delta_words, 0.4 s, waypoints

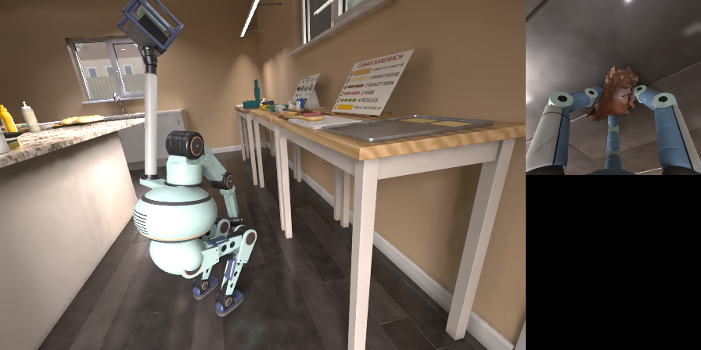R -252 1014 1370, 0 100 0, 75 0 66, 36, tips 0 -24 146, 20 13 145, -27 16 145. Base. Camera 1028, -3 32 95, 100 9 0

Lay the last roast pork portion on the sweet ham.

R left 1 down 1 tipaway 0 close 18t500506498i495496498m506496498 B499500500
